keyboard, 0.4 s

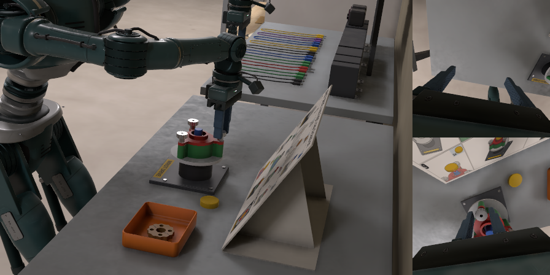R 83 583 1533, -1 100 0, -39 0 -92, 33. L 125 479 1923, 0 100 0, -27 0 -96, 110. Base. Camera 1540, 3 37 93, 100 -8 0

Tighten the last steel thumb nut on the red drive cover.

R> f1 q49 x19
